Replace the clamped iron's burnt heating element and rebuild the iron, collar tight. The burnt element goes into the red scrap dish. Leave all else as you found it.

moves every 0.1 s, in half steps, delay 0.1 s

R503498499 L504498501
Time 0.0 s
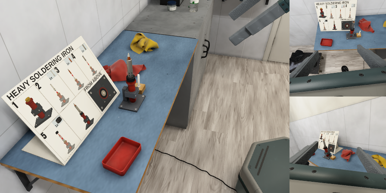C540 R574598537406507466469529591128e703610612 L552570399434573518524498597128e627547313

L496502507499500497500
L482508517499500494493
L460518536497502491500
L439530553494502487494
L425536563494502484500
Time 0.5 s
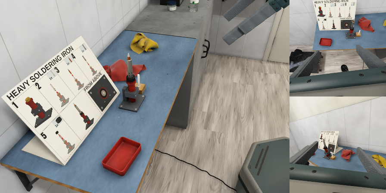C540 R575598537406507466469529591128e703610612 L547572403437576517524498597115e621548315

L420540567493502481500
L420540567493502481495
L419542568494502479500e336614629
L416542572494502479494e365588624
L414542575492502480500e390546619
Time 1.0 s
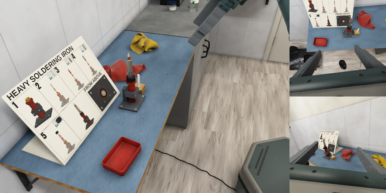C540 R574598537406507466469529591128e703610612 L529581417450585515526498597104e585566334

L413540577492502480495e409518608
L412538578492502480500e423496602
L411540576492502480494e431494601
L410538575493504481500e439482596
L409540572492504483495e443484601
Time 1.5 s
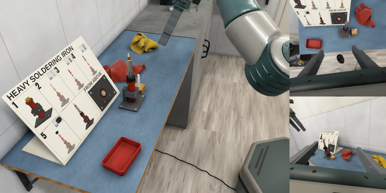C540 R574598537406507466469529591128e703610611 L510591433465593511527499596093e565572357

L409538572493502481500e446480606
L410538575493502481495e449480617
L410538575493502481500e453478625
L416542569492502483495
L428550558492502483500
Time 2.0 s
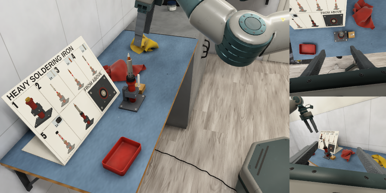C540 R574598537406507466469529591128e703610612 L491600449481598506529499596078e554568380

L443564546494502484494
L457580532493502481500
L472586520493502481500
L483576511496502485500
L492556504497502491500
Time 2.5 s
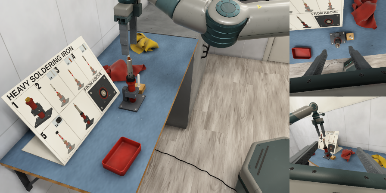C540 R574598537406507466469529591128e703610612 L481616458497600501531500595072e548569404

L497530501
L501510498498500499497
L502500497499500502500
hold
hold
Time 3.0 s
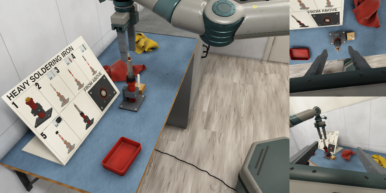C540 R574598537406507466469529591128e703610612 L480622458500600500532500595069e548571409

hold
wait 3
L506494499
hold
hold
hold
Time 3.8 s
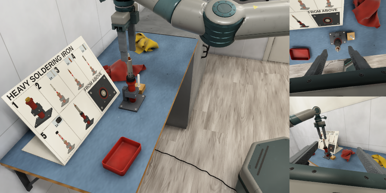C540 R574598537406507466469529591128e703610612 L480621458500600500532500595069e548571409

L503518499500504500495
L502542501500508500485
L502576501500514500500
L501598503500518500495
L503604499500520500500
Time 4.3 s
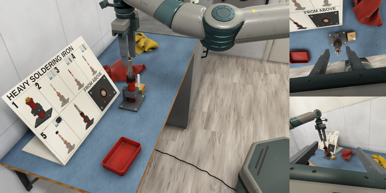C540 R574598537406507466469529591128e703610612 L480630458500600500537500593049e548574409

L503592499502520501497
L503572499502514501500
L503554499502510501500
L504532501
hold
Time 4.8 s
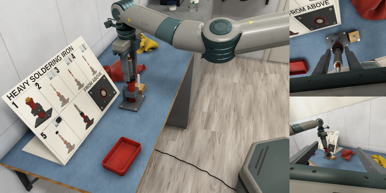C540 R574598537406507466469529591128e703610612 L480647458500600500547500588046e549583408

hold
L503498499
L503498499500500500460
L503498499500500500460
L503498499500500500465
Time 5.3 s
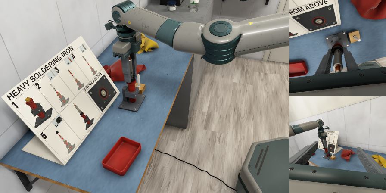C540 R574598537406507466469529591128e703610612 L480648458500600500548500588035e550584408

hold
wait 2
L503498499500454500500
L503498499500408500500e499502512
L503498499500370500500
L504498501500360500500
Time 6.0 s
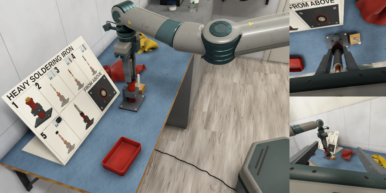C540 R574598537406507466469529591128e703610612 L479648458500600500528500596035e550584409

L504498501500356500500
L504498501500358500500e499504512
L504498501500358500500
L504498501500358500500
L504498501500358500500
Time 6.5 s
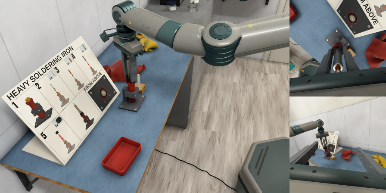C540 R574598537406507466469529591128e703610612 L480648458500600500425500566034e550586409

L502498501500358500500
L502498501501358498500
L502498501501358498500
L502498501500356500500e500502514
L502498501500356500500
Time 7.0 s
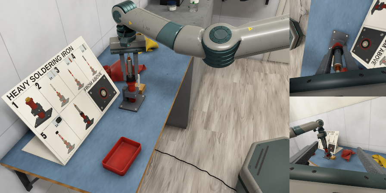C540 R574598537406507466469529591128e703610612 L480648458500600500402500479034e550588410

L502498501500358500500
L502498501502358501500
L502498501502358501500
L502498501502358501500
L502498501502358501500
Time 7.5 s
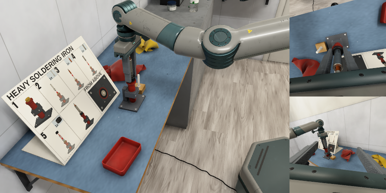C540 R574598537406507466469529591128e703610612 L480648458500600500469500405034e551590411

L502498501502358501500
L502498501502356501500e502510516
L502498501502356501500
L502498501502358501500
L503498499502358501500
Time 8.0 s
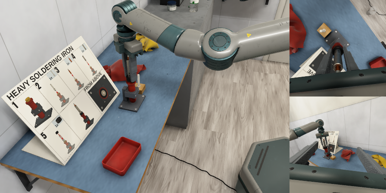C540 R574598537406507466469529591128e703610612 L480648458500600500567500425034e551593413

L503498499502358501500e500510514
L503498499500358500500
L503498499500358500500
L503498499500364500500
L503498499502404501500
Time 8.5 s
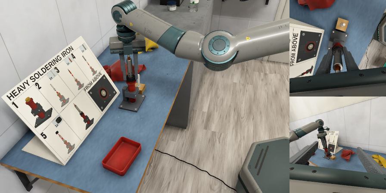C540 R574598537406507466469529591128e703610612 L480648458500600500598500519034e552596415

L503498499500448500500
hold
hold
hold
hold
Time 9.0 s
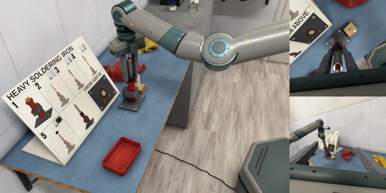C540 R574598537406507466469529591128e703610612 L480648458500600500581500558034e552597416

L503498499500500500510
hold
hold
hold
L503496499500524500500
L503496499502568501500
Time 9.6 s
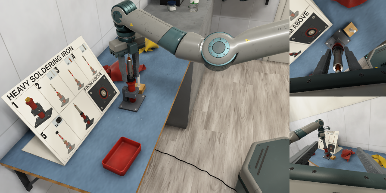C540 R574598537406507466469529591128e703610612 L480648458500600500582500558044e552597417

L503496499502610501500
L504498498500632500500e496480492
R503498499 L503498499499640502500
L503498499499642502500
L503496499500642500500
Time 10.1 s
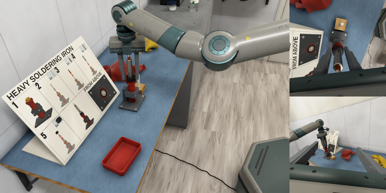C540 R574598537406507466469529591128e703610612 L480648458500600500600500490044e552595414

L503496499500642500500
L504496501500642500500
L504498501500642500500
L504498501500642500500e496482499
L503498499500642500500
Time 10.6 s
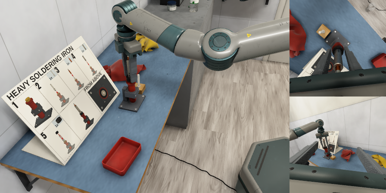C540 R574598537406507466469529591128e703610612 L480648458500600500532500405044e551592412

L501496498500642500500
L504496498500642500500
L503498499500642500500
L503498499500642500500
L503496499500642500500
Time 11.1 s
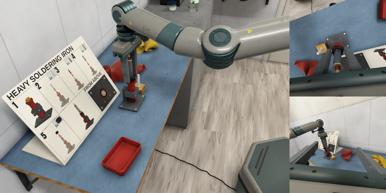C540 R574598537406507466469529591128e703610612 L480648458500600500435500424044e550589411

L503496499500642500500e498484503
L503498499500642500500
L504498498500642500500
L503496499502642501500
L503496499502642501500
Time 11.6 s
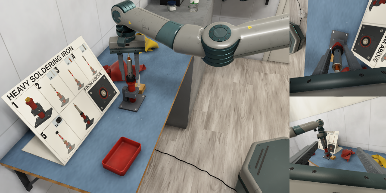C540 R574598537406507466469529591128e703610612 L480648458501600500400501508044e550587410

L503498499501642503500
L504498501499642502500e498484503
L504498501499642502500
L503496499500642500500
L503496499500642500500
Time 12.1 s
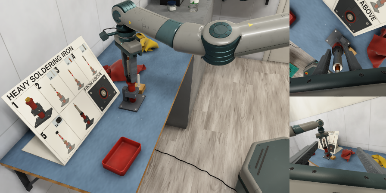C540 R574598537406507466469529591128e703610612 L480648458500600500456500590044e550585409

L503498499500642500500
L503498499500618500500
L503498499500574500500
hold
hold
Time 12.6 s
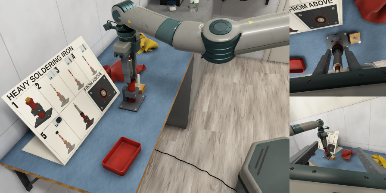C540 R574598537406507466469529591128e703610612 L479648458500600500544500590044e549583409

L503496499502502501460
L503496499502500501460
L504496501500498500465
hold
L504496501500474500500
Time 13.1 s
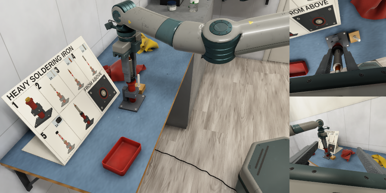C540 R574598537406507466469529591128e703610612 L479648458500600500548500588035e550584408

L504496501500432500500
L504496501500392500500
L504496501500368500500
L504496501500360500500e501504513
L504496501500358500500
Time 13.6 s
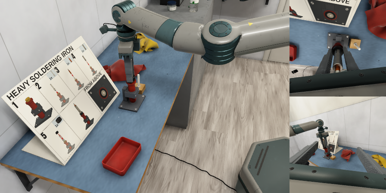C540 R574598537406507466469529591128e703610612 L479648458500600500498500600035e550585409

L504496501500358500500
L504496501500358500500
L504496501500358500500
L503496502502358501500e499506512
L503496502500358500500
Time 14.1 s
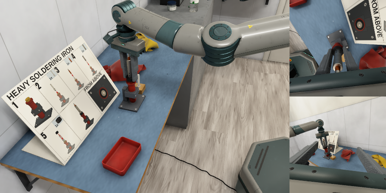C540 R574598537406507466469529591128e703610612 L480648458500600500408500540035e550587409

L503496502500358500500
L503496502500358500500
L502496501502358501500
L502496501502356501500
L502496501502356501500e499506512
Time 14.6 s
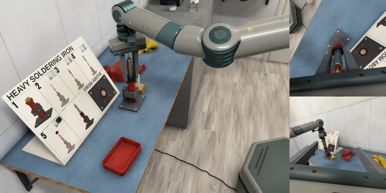C540 R574598537406507466469529591128e703610612 L480648458500600500419500441035e550589411

L502496501502358501500
L502496501502358501500
L502496501502358501500
L502496501500358500500
L502496501500358500500
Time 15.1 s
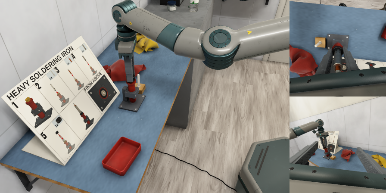C540 R574598537406507466469529591128e703610612 L480648458500600500510500401035e551591412

L500496500502358501500e500506514
L500496500502356501500
L501496498500356500500
L501496498500358500500
L501496498500358500500
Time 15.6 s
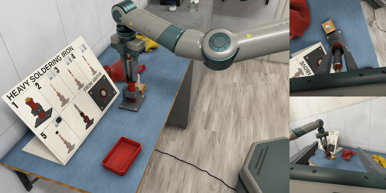C540 R574598537406507466469529591128e703610612 L480648458500600500586500449035e551593413

L503496499500358500500
L503496499500358500500e502508518
L503496499500382500500
L503496499500426500500
hold
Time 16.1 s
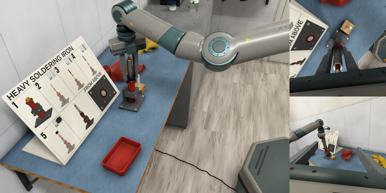C540 R574598537406507466469529591128e703610612 L480648458500600500589500546035e552596415

hold
hold
hold
L503496499500500500510
hold
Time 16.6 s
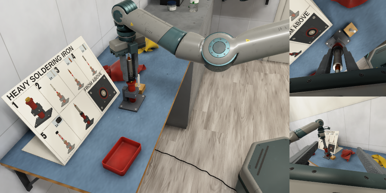C540 R574598537406507466469529591128e703610612 L480648458500600500581500558035e552597415

hold
hold
L504498498500508500500
L504498498500546500500
L504498498500590500500
L504498501500624500500
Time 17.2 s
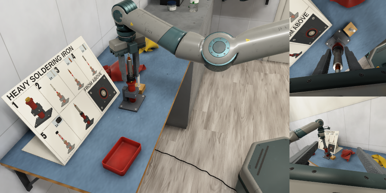C540 R574598537406507466469529591128e703610612 L479648458500600500585500552045e552597415

L504498501500638500500
L503498499500640500500
L503496499500642500500e495478497
L503496499500642500500
L503496499500642500500
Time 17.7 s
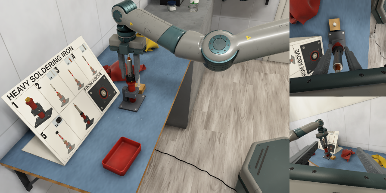C540 R574598537406507466469529591128e703610612 L480648458500600500587500451045e551593413

L503498499500642500500
L503498499500642500500
L503496499500642500500
L503496499500642500500
L504498498500642500500e496480499
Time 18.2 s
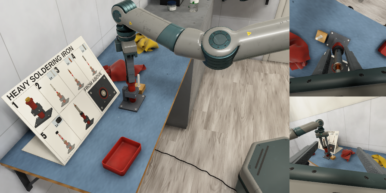C540 R574598537406507466469529591128e703610612 L479648458500600500502500400045e551591412

L504498498500642500500
L503498499500642500500
L502496501502642501500
L503498499500642500500
L504498498500642500500
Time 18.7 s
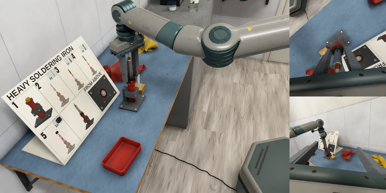C540 R574598537406507466469529591128e703610612 L479648458500600500415500448045e550588410

L503496499499642502500
L503496499501642503500
L503496499502642501500
L504496501500642500500e498484503
L504498501500642500500
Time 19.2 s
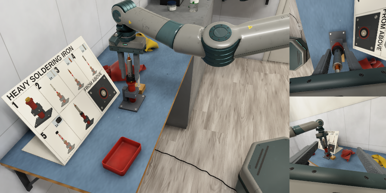C540 R574598537406507466469529591128e703610612 L479648458500600500412500547045e550586409

L504498501500642500500
L503498499500642500500
L503496499502642501500
L503496499502642501500
L503498499500634500500
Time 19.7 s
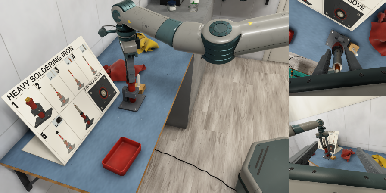C540 R574598537406507466469529591128e703610612 L480648458500600500486500599045e550584409

L503498499500596500500
L503498499500552500500
hold
L503496499500504500460
L503496499500500500460
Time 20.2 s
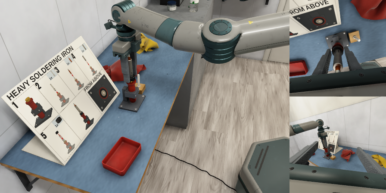C540 R574598537406507466469529591128e703610612 L479648458500600500548500588042e549584409

L504496501500500500465
hold
L503496499500492500500
L503496499500454500500
L503496499500408500500e502498508
L504496501500376500500
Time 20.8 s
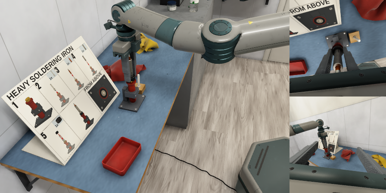C540 R574598537406507466469529591128e703610612 L479648458500600500541500591035e549584409

L504496501500362500500
L504496501500360500500
L504496501500358500500
L504496501500358500500
L504496501500358500500
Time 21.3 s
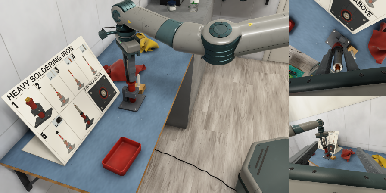C540 R574598537406507466469529591128e703610612 L479648458500600500449500586035e550585409

L504496501500358500500e498502513
L503496502500358500500
L503496502500358500500
L503496502500358500500
L502496501500358500500
